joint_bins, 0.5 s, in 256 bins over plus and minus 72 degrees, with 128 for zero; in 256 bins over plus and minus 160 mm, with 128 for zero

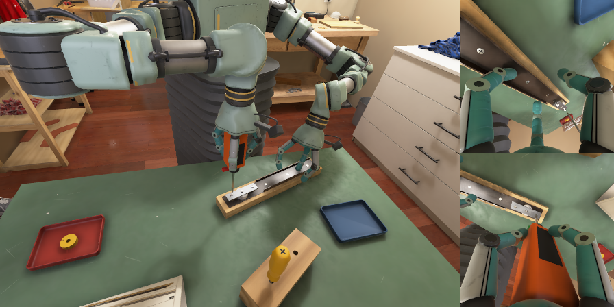R joints 99 53 -96 128 -121 108 -32, 390 -235 199, 2 -3 -100, -29 -96 2, 40, tips 0 -25 145, 27 14 146, -25 14 145. L joints 66 26 -84 111 -138 81 43, 440 -20 64, 9 -41 -91, 94 -25 21, 76, tips 0 46 146, 40 -23 146, -40 -23 147. Torso joints 348. Base. Camera 680 -503 558, -56 49 -66, 63 78 4

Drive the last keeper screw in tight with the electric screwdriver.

124 128 126 128 124 126 129 45 128 128 128 128 128 128 128 128 128 128 128 128 127 128 128 128 161 128 128 128 128 128 129 128 128 128 128 128 128 128
